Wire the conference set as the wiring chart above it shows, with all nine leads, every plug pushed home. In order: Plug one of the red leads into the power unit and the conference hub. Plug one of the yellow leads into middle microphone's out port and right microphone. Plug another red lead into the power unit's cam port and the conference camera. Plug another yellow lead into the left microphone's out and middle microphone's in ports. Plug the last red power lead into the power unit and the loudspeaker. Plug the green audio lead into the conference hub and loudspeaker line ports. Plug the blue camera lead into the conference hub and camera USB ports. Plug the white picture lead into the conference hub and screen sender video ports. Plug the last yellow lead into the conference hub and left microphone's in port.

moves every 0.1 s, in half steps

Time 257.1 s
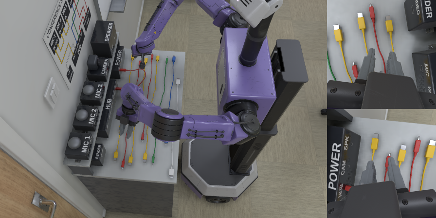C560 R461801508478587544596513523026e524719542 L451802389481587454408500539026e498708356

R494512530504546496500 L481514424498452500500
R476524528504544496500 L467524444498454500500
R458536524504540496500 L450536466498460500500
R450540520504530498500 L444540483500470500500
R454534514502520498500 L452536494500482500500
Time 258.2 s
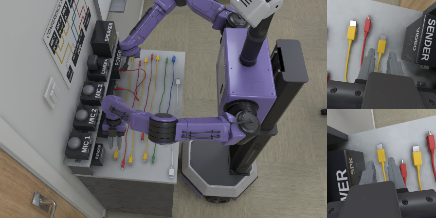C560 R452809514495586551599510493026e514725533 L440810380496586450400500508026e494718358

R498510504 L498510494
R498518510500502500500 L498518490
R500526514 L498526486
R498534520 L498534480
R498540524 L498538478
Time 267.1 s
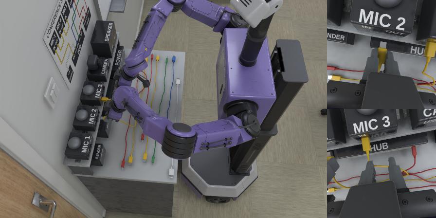C560 R443775436451587501509504600028e506711507 L433783404451587505509500600016e507701340

R540488532e516492542 L490500532
L484500516
L480500506
L480502502
L480500502
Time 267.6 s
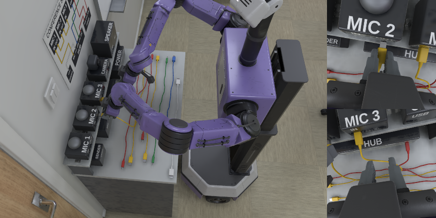C560 R446774439452588501509504600028e508710513 L430783407451587505509499600016e504702344

L480502502
L478504502
L474506502
L474508502
L474510502
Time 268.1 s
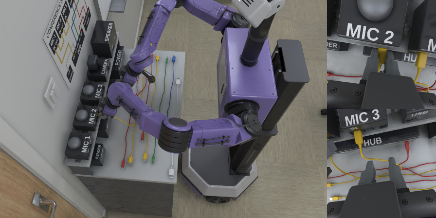C560 R447773439452588501509504600028e508710513 L427783408452587505509499600016e503704345

L476508502
hold
L492504500
R494504502 L500500500
L504498500
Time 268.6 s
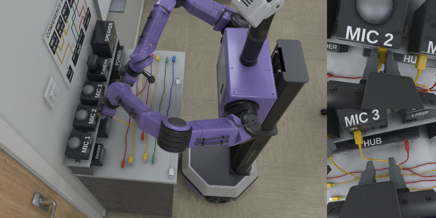C560 R447774439452588501509504600028e508710513 L426783408451587505509500600016e503704346

L506498500
L506496500
hold
L506496500
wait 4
R506496500
hold
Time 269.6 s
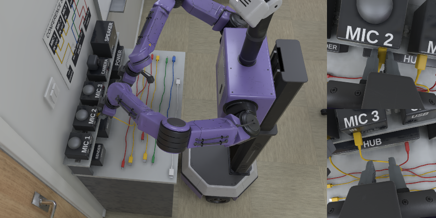C560 R446774439452588501509504600028e508710513 L426783408451587505510499600016e503703345

hold
hold
hold
L506496500500500500512
hold
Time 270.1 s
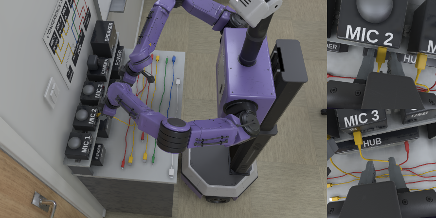C560 R447774439452588501509504600028e508710513 L427783408451587505510499600028e503703345

hold
hold
R500504502500500500492 L502500500
R502506508 L504496498
R506510518 L514486498
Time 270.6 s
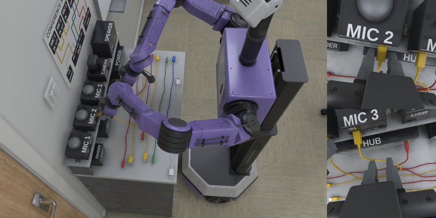C560 R447774439452588501509504600020e508710513 L427783408451587505510499600028e503703345

R508514532 L526476496
R510518542500502500500 L538470496500498500500
R510522550500504500500 L546470494500494500500
R511524554500512500500 L550476494500488500500
R511526558500522500500 L552480493500478500500
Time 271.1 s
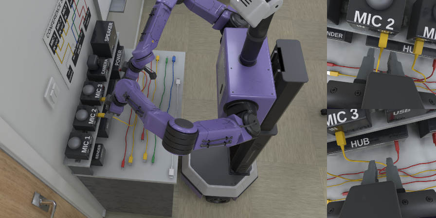C560 R449778448452588503512504599020e511711520 L435777407450587504506499600028e507698342

R513526558500534498500 L548486488500468500500
R511526558502540498500 L542494482500460500500
R513526560502546498500 L534504474500454498500
R513526560502548500500 L524516466500452498500
R513526560502548500500 L514524460498452498492
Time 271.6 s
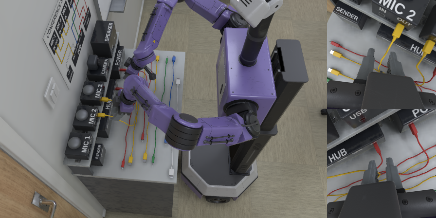C560 R451784460455588517540503591020e512711523 L443777402452587490477499597028e510694343

R513524558502548500500 L510532456498452500500
R513524558502548500500 L508534454498452500500
R515524558502548500500 L508534454500452500500
R515526560502548500500 L508534452500452500500
R515526558502548498500e500514508 L508534454500452500500
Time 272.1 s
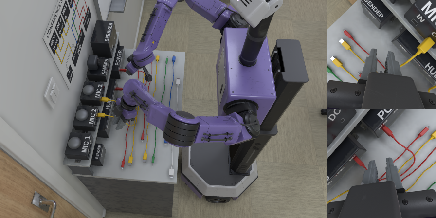C560 R454789472463588531568502573020e513712524 L445784393458587474446499584020e508695346

R515526558502548498500 L508534454498452500500
R517526558502548498500 L510536454498454500500
R517526558502548500500 L510534454498454500500
R517524558502548500500 L510534454500454500500
R517524556502548500500 L510534454500452500500
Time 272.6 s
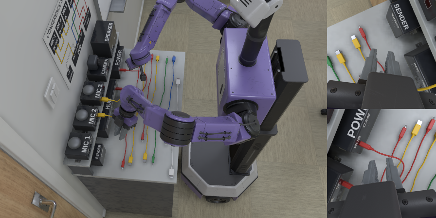C560 R457794484476588542588501547020e513715526 L447791384469587461422500563020e506698348

R517526556502548498500 L512536456500452500500
R517526556502548498500 L510534456500452500500
R517526556502548500500 L512534456498452500500
R517526556502548500500 L510534456500452500500
R517528554502548500500 L510536458500452500500
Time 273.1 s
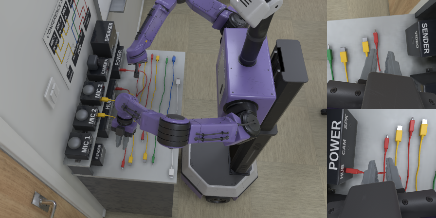C560 R461799495492587548599501515020e513717528 L449798375484587453406500533020e503702348

R514534550502544500500 L506542462500456500500
R510546542502540500500 L502552466500460500500
R504550532502530500500 L498556474498470500500
R500548520502520498500 L496550484500480500500
R496534510500510500500 L496536492
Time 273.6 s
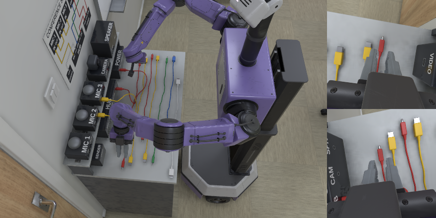C560 R462808503504586550600500491020e513723529 L449808369495587450401500510020e499710348

R498520504500504500500
hold
hold
L500500500
hold
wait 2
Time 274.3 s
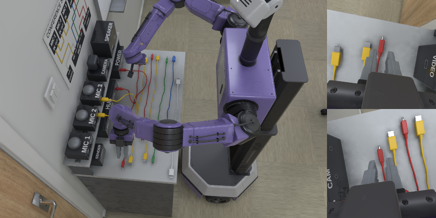C560 R462810503505587550600500490020e512725529 L449810369495587451400500510020e499711348

R498498500
hold
R496500500
hold
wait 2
R500504502 L500504498
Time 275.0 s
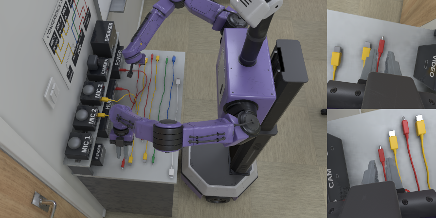C560 R461810503505587550600500490020e512725529 L449810369495587451400500510020e499711348

R500508504 L500510494
R500518510 L498518490
R500524514500498500500e502520508 L498526484498500500500
R502534520 L496534480
R502540522 L498540476
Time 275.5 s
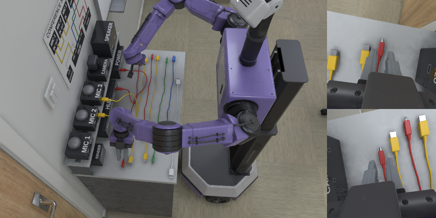C560 R461813505505587550600500491020e512727530 L448813367495587450400500510020e498713348

R502536520 L498536480
R502528514 L498526484
R500514508
L500506496
hold
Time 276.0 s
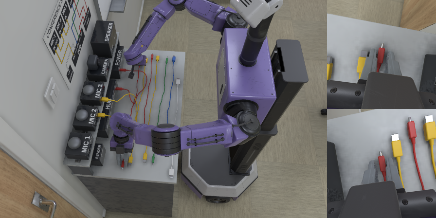C560 R461818507504587550600500491020e512730530 L448818364495586450400500510020e497716347

R500502502
R500502502500500500480 L500502498500500500480
hold
hold
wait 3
R500494500 L500494500
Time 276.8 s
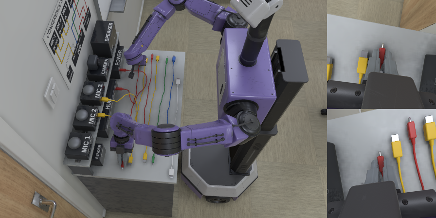C560 R461818508504587550600500491011e512730531 L448818364495586450400500510011e497716347

R500484498 L500484504
R502466494500496500500 L504464512500504500500
R506450492500492500500 L512448524502508500500
R514442492500482500500 L528436542502518502500
R524444492500474500500 L539434560504526504500
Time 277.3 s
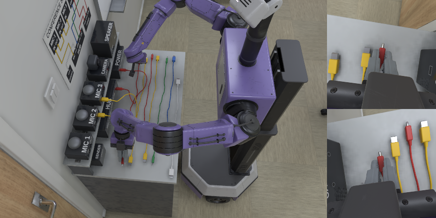C560 R462813507503587550600500494011e514726532 L449813366494587451401500512011e499711347

R530450494500464500500 L551434577504536504500
R534454494500458500500 L559436589506542504500
R536458496500454498500 L563438593506546504500
R538458494500454498500 L563440595506546504500
R538458494500452498500 L557442597508546504500
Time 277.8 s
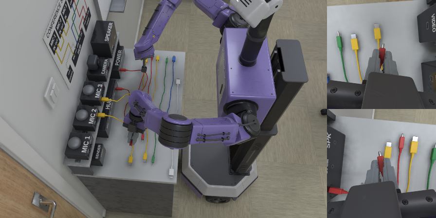C560 R468803506489587549598501520011e521718539 L459800382478588457408495538011e504700347

R536458494500452500500 L545448602508546506500
R536458496500452500500 L525458610508546506500
R534460496500454500500e558488541 L507468618506548506500
R526470496500454500500e552496535 L491476626506548504500
R512486496502454500500e542504530 L481480630508548504500
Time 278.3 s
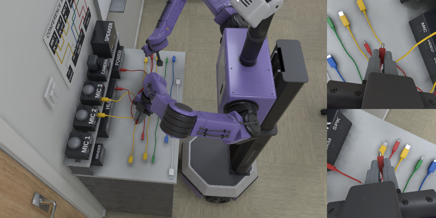C560 R476794505473587541584501554011e533714547 L466790406462588472427490568011e506695354

R494508496502454500500 L477482630508548506500
R478526496500452500500 L475482630508548506500
R468538494500452498500 L475484628508548506500
R462544496500452500500 L475482630508548506500
R460546496500452500500 L477482630508548506500
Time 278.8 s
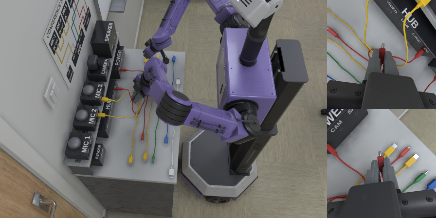C560 R473797504462587532565500576011e536717550 L461787430453588489450485585011e503697366

R460546496498452500500 L477482630508548506500
R458540496498452500500 L479482632508546506500
R456532496498452500500 L479482632510548506500
R452524496498454502500 L475482632510548506500
R450516496500454502500 L469484626508548506500
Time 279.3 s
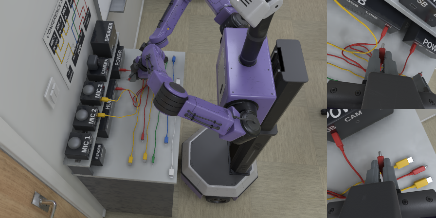C560 R463806503454587516533500594011e537721552 L457783459450586511484478596011e501702377

R450510496500458502500e498516502 L453492604508542506500
R448508495500464500500 L437498579506536506500
R448506495498474500500 L421504551506524504500
R448504493 L420506533504516502500
R456502494 L432506517
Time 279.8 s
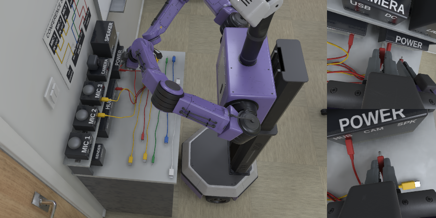C560 R453808502451587505510501599011e535723551 L445782475452584526508475596011e498711385

R466500494 L452504512
R482500496 L472502506
hold
hold
hold
